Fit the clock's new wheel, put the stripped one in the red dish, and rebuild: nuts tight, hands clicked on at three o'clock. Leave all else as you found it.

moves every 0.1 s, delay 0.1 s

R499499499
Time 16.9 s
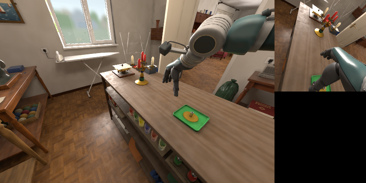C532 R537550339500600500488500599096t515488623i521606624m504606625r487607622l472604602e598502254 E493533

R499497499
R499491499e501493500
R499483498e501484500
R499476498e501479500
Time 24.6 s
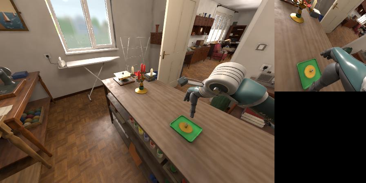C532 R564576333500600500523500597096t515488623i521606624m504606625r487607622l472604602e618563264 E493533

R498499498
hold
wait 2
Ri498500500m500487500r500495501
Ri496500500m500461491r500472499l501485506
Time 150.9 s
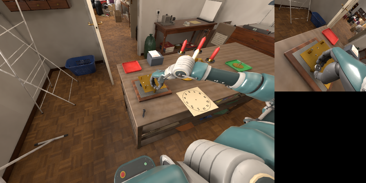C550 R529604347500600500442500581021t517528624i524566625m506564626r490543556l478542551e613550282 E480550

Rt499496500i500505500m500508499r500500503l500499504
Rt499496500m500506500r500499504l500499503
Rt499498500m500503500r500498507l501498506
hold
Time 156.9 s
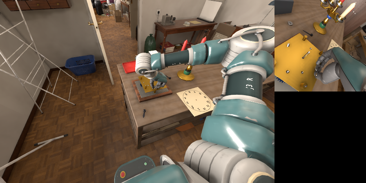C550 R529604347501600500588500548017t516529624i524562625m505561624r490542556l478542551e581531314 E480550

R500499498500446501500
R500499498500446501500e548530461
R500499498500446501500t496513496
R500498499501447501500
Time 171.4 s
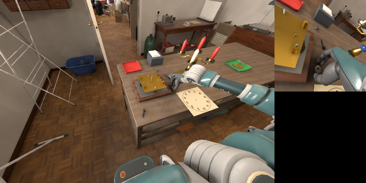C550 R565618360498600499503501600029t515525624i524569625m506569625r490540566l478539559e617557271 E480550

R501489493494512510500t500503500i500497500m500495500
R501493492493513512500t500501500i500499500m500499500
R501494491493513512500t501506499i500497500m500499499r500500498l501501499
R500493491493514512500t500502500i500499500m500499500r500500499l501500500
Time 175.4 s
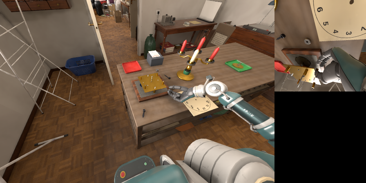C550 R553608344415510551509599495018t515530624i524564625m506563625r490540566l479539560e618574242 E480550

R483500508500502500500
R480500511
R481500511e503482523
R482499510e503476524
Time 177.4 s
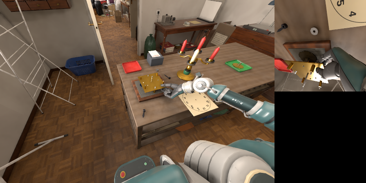C550 R541608351416511553509599494000t516542623i525553625m507554624r490540564l479539557e620563257 E480550

R500499499503500504500i491472484m497476485r500500497
R499498499505500508500r500500497l501501498e501499494
R499497499506500510500r500500497l500501498
R498496500507500510500e501500494
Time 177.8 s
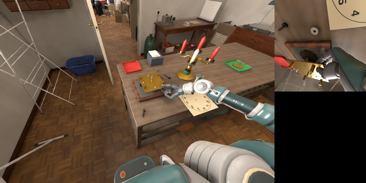C550 R541608351415500553500600499000t515542623i524553625m506554624r490540560l479540555e620563255 E480550

R498496500507500510500t508545467r500501497l500500498e500503495
R499497499506500509500e500504495
R499496499506500509500t508546466m498477485l500501498
R498496499505500508500r499501498e499512494
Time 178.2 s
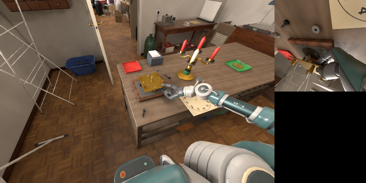C550 R541607351416486552488599507000t515542623i524553625m506554624r491541558l479540553e620564254 E480550

R498494499504500506500e499508496
R498493499e500503497
R499493499502500502500r500502499l500501499e500501498
R498493499e500500499
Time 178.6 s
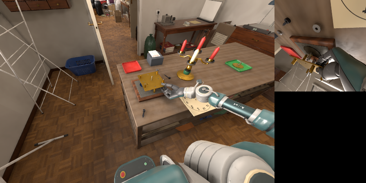C550 R541605351417480552483598511000t515542623i524553625m506554624r490542556l478541552e620565252 E480550

R499493499e500499499
R498493499e500500499
R498494499e500502498
R498494499e500502498
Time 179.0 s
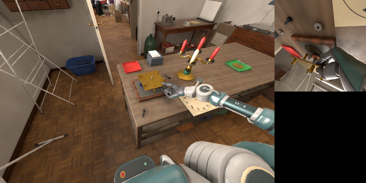C550 R541604351417479552482598511000t515541623i524553625m506554624r490543556l478542551e620564253 E480550

R498494499e500502498
hold
hold
hold
R498494499
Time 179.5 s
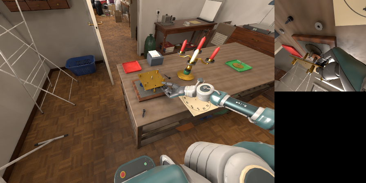C550 R541603352417479552482598511000t515542623i524553625m506554624r490543556l478542551e620563253 E480550

R498490499
R498486499
R498484499
R498483499
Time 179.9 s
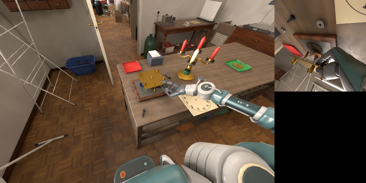C550 R541599351417480552483598511000t515542623i524553625m506554624r490543556l478542551e620562252 E480550

R498482499
R498481499
R499482498
R500489498
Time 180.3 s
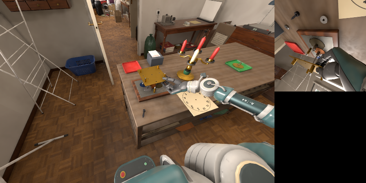C550 R540593352417479551483598511000t515542623i524553625m506554624r490543556l478542551e621560251 E480550

hold
hold
R499498499501500502500
hold
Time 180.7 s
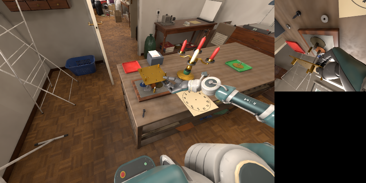C550 R541592351417479552482598511000t515542623i524553625m506554624r490543556l478542551e621560250 E480550

R502498490501500502500
R507498474
R512498459501500502500
R515498451e494512441
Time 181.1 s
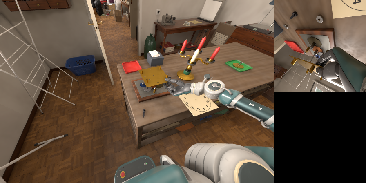C550 R544592342417478552481598511000t515542623i524553625m506554624r490543556l478542551e621561239 E480550

R516499448501499502500e489512437
R516500448e483511438
R516500449500499502500e478510438
R515502448e475500441
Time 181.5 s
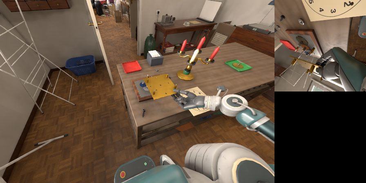C550 R551592321417478552480598510000t515542623i524553625m506554624r490543556l478542551e614564213 E480550

R514510452500499502500e478487452
R512523460e485480470
R509536473501499502500e496484492
R504546487500499502500e507494511
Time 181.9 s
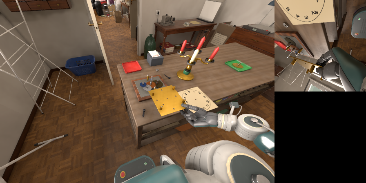C550 R557601304417477551479597510000t515542623i524553625m506554624r490543556l478542551e608556200 E480550

R501545496500499502500e512504522
R499537500e512506523
R498523500e508504515
R497509500e503504506
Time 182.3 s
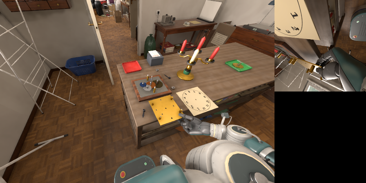C550 R557617303417477550478597509000t515542623i524553625m506554624r490543556l478542551e612557208 E480550

Re500505501
hold
R499498500
hold
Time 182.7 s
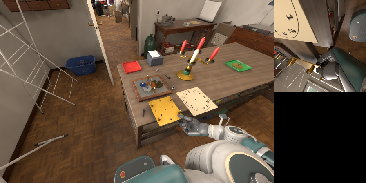C550 R557618303417477550479597509000t515542623i524553625m506554624r490543556l478542551e612557208 E480550

hold
R499498501
Rt508546467i492472483
R499498501
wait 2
R498504499500499502500
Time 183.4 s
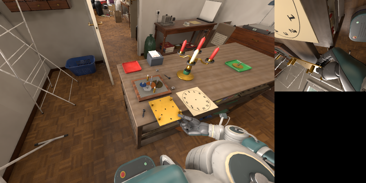C550 R557618303417477550479597509000t515542623i524553625m506554624r490543556l478542551e612557208 E480550

R498509499
R499509499e503504507
R499506500e504499508
R498505500e503500505
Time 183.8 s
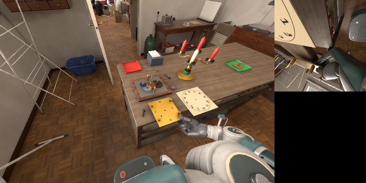C550 R557621303416477550478597508000t515542623i524553625m506554624r490543556l478542551e614557211 E480550

R498505500e501505503
R499506500e500508501
R499505500e500507500
R499503500e500505499
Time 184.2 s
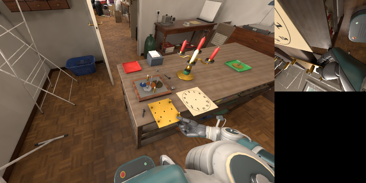C550 R557624303416477550478597508000t515542623i524553625m506554624r490543556l478542551e614558212 E480550

R499501500500500500500t506537478i494478488m498482489e499505499
Rt502514495i498492497m500494497
Rt500499500i500501500m500501500
Ri500501500
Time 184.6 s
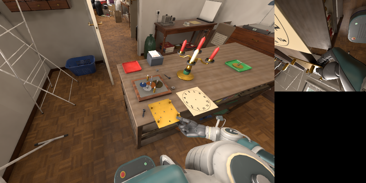C550 R557625303416478550479597508000t516540624i524553625m507554624r490543556l478542551e614559212 E480550

Rt500499500i500502500m499502500
Rt500499500i500502500m500502500
Rt500495500i500506500m500506500r500499501l500499501
Rt500492500i500509499m500509500r500499502l501498504
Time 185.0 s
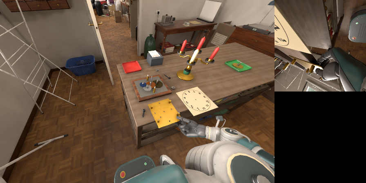C550 R557624303416477550478597508004t515538624i524557626m506557624r490543556l478542551e614559212 E480550

Ri499506500m500506501r500498506l500499503
Rm500502501r500499504l501498505
Rr500499507l500500503
Rm500499500l500500503
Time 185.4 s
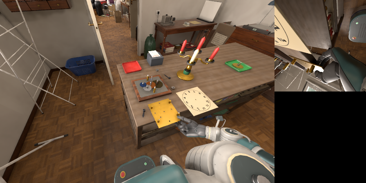C550 R557624303416477550478597508018t515531624i523564626m506564625r490541562l478540556e614559212 E480550

Rr500499503l500500502
Rr500500502
hold
Rr500500501l501500501
hold
hold
R498500501l500499501
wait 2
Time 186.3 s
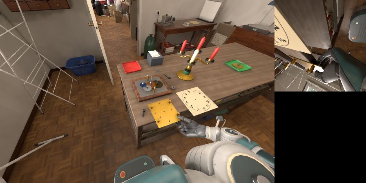C550 R557624303416477550478597508018t515531624i523564626m506564625r490540566l479540559e614559212 E480550

R499500500
hold
R503500497
R511500493
R517500490
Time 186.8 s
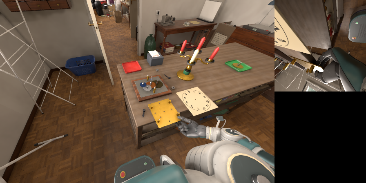C550 R558625302416477550478597508018t515531624i523564626m506564625r490540566l479539560e614559212 E480550

R520500489e499491498
R519500488e500488499
R519500489e500489499
R515493491
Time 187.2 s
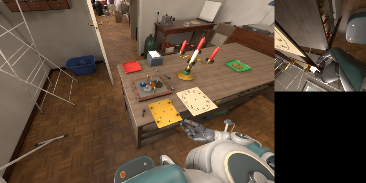C550 R567625297416477550478597508018t515531624i523564626m506564625r490540566l479539560e613556209 E480550

R509480494
R503467499501499499500e501462507
R497459505502497498500
R491462512505493493500
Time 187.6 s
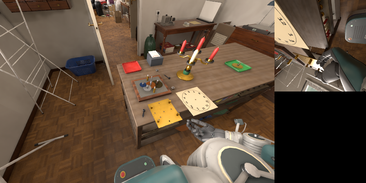C550 R571615295416478549479597509018t515531624i523564626m506563625r490540566l479539560e612546209 E480550

R489472517511487486500
R486483521514483481500
R484488525515481479500
R483489526516481479500
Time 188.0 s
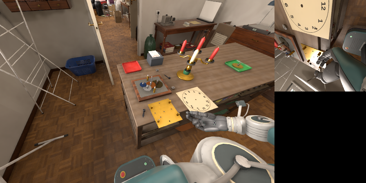C550 R565604303403494524500597524018t515531624i523564626m506563625r490540566l479539560e614535216 E480550

R482489525516481479500
R481489524516481479500
R481489524516482479500
R481489525516482479500
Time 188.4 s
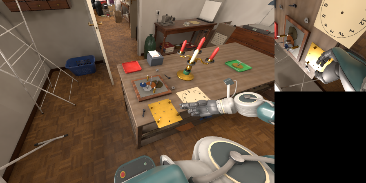C550 R559601311402519501517587545018t515531624i523564626m506563625r490540566l479539560e616532225 E480550

R480489524515482479500
R480489524515481479500
R480488523516481479500
R479488522516481479500
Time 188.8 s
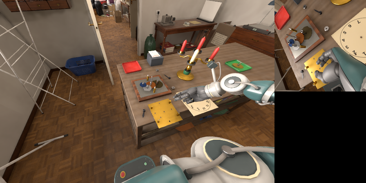C550 R551598321415550483525568569018t515531624i523564626m506563625r490540566l479539560e617528238 E480550

R479488522516482479500
R479489522516482479500
R479489522516481479500
R478490521516481479500
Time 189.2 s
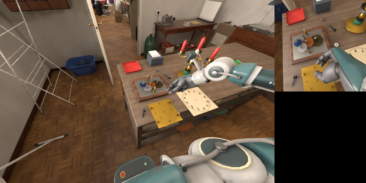C550 R543594331445580477519539590018t515531624i523564626m506563625r490540566l479539560e618531256 E480550

R478490521516481479500
R478490520516481479500
R479490520516481479500
R480491519515482480500
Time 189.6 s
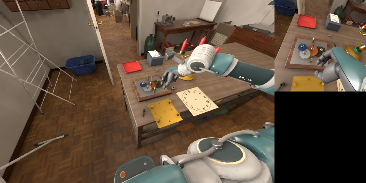C550 R536590341478597487500514599018t515531624i523564626m506563625r490540566l479539560e615549276 E480550

R480492518514483481500e477546544
R484494512511487485500e480528531
R492496505e492510512
R498499499502498498500
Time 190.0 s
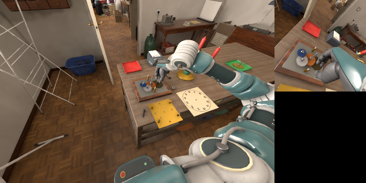C550 R531588347500600499483501599018t515531624i523564626m506563625r490540566l479539560e608563290 E480550

hold
hold
R485506508500497500500t500494500i500505500m500505500
R470513518500493500500
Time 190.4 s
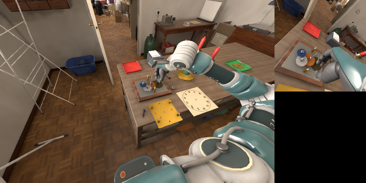C550 R531588347500600500483500598018t515531624i523564626m506564625r490540566l479539560e608563290 E480550

R461518525500491500500
R460518526500491500500m500502500
R465515521500492500500
R474511514501494500500
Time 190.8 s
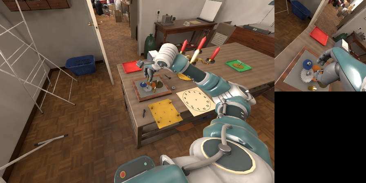C550 R515596358500600499470501595028t515525624i523568626m506569625r490540566l479539560e596575302 E480550

R486505507501496501500
hold
hold
hold
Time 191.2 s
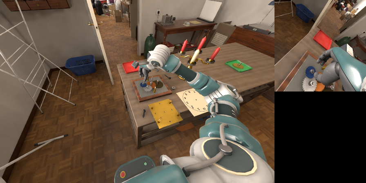C550 R510598361500600499465500594029t515525624i523568626m506569625r490540566l479539560e590578306 E480550

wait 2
R500500498
R500499497
R500499498
hold
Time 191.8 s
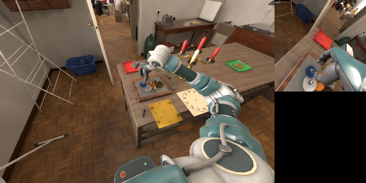C550 R510598361499600500465500594029t515525624i523568626m506569625r490540566l479539560e590578306 E480550

hold
hold
R499510498
R498520497
R499521497
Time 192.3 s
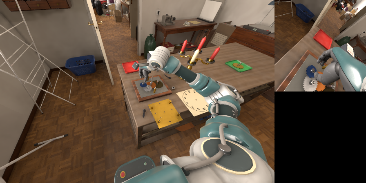C550 R510602360500600499466500594029t515525624i523568626m506569625r490540566l479539560e591579304 E480550

R499517498
R499514499
R499512499
R499506499
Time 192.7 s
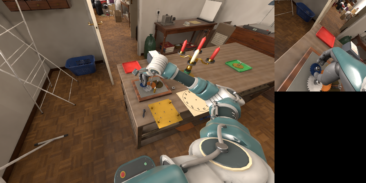C550 R510608360500600499465500594029t515525624i523568626m506569625r490540566l479539560e592581303 E480550

hold
hold
Rt500502500i500496500m500497500
Rt500504500i500494500m500495500
Ri500494500m500495500
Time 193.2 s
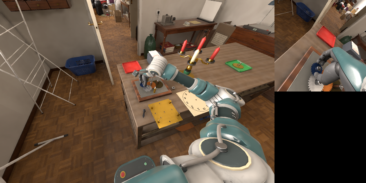C550 R510609360500600500465500594024t515527624i523565626m506566625r490540566l479539560e592581303 E480550

Rt500504500i500494499m500495500
Ri500494500m500495500
Rt500503500i500495500m500495500
Rt500503500i500495500m500495500
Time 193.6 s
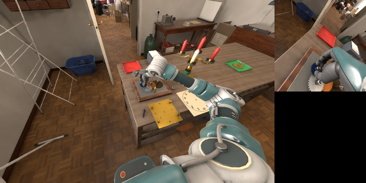C550 R510609360500600500465500594015t515530624i524559626m506561625r490540566l479539560e592581303 E480550

Rt500503500i500494500m500495500
Rt500504500i500494500m500495500
Rt500501499i500499499m500499499
Rt500506498i499498498m500498498r500500499l500500499
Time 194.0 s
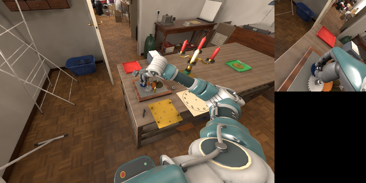C550 R510609360499600500465500594009t515532624i524554626m507557626r490540566l479539560e592581303 E480550

R500500498t501510497i499497498m499496497r500500497l501500497
hold
Ri499496499m500495498r500500497l501501497
Rt500508498i499495498r500500497l501501497
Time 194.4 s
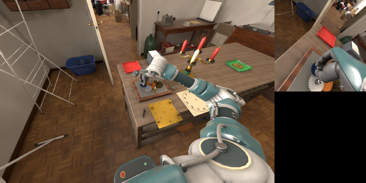C550 R510609360500600500465500594007t516534624i524554625m506557625r490540563l479539557e592581302 E480550

R499497499r500500497
R499494499r500500497l500500498
R499492499
R500491499i499497499m499494498r500500497l500500498
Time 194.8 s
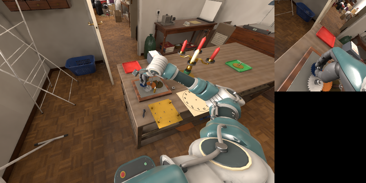C550 R510608360500600499465500594007t516533624i524553625m507557625r490540560l479540554e592581303 E480550

R500488499
R499485499
R499482499r499501499l500501499
R499480499
